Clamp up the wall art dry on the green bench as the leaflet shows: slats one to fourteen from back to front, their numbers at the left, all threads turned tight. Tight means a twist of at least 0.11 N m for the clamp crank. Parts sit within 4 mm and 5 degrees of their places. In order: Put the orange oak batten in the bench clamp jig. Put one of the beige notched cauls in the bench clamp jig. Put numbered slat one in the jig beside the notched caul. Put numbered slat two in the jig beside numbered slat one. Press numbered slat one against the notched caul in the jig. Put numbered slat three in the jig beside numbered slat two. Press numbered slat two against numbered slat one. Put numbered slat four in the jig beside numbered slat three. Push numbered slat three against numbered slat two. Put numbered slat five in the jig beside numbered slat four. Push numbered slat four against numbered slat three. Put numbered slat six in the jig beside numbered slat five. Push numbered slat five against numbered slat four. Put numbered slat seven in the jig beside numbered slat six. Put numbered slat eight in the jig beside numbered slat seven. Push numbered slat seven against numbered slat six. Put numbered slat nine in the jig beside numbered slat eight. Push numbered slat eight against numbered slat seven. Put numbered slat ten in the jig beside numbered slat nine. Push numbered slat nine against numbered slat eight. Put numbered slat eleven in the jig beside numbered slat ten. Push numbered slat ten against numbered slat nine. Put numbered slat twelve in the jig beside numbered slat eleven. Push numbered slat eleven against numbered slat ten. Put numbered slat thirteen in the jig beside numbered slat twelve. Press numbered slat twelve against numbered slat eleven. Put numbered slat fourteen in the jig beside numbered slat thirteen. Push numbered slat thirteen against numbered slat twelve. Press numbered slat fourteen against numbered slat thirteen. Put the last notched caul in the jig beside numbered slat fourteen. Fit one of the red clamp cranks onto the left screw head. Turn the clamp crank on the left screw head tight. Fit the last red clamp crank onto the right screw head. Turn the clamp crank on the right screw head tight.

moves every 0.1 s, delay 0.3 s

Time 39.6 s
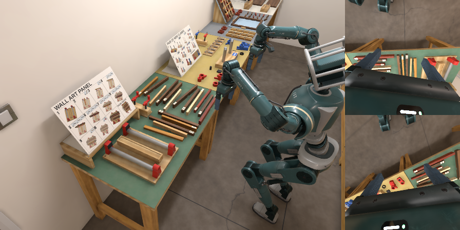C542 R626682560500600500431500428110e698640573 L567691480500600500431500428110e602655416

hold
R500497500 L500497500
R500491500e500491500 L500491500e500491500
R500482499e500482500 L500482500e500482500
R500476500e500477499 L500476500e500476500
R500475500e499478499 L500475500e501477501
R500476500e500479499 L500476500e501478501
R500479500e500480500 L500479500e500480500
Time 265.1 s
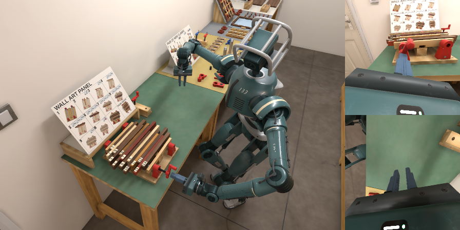C542 R516709548500600500400500495018e535678617 L501745408411499545542530586000e607697374

L496481492
L496475491
L497474493e507485497
L501480502
L505488511
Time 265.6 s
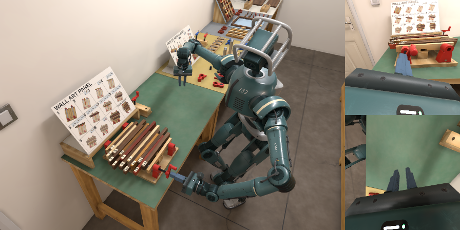C542 R516709548500600500400500495018e535678617 L499738406410499544542530586000e609694373

L511498522
L515507529
L515523530
L512535525
L504545512
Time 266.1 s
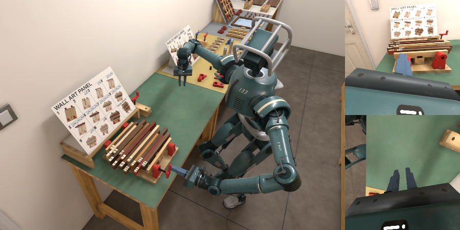C542 R516709548500600500400500495018e535678617 L503734413410499544542530586000e613692372

L496546495
L488540478
L482527466
L479508460e480499505
L479490459
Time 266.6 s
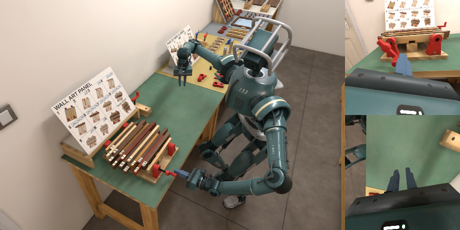C542 R516709548500600500400500495018e535678617 L504755416411499545543530586000e605703375

L482472466
L488460478
L497453495
L506454511
L514464527
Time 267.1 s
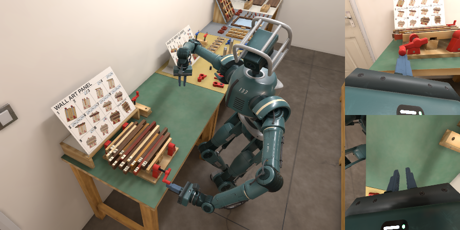C542 R516710548500600500400500495018e535678617 L494748398411499545543530585000e600698375

L519478537
L520498542
L519516540
L514534530
L507543517e483517505
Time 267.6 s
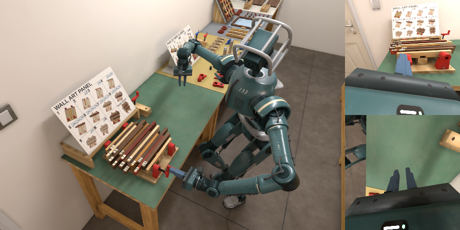C542 R516709548500600500400500495018e535678617 L501733412410499544542530586000e612692372

L498546499
L490543484
L484531470
L480516461
L479496458
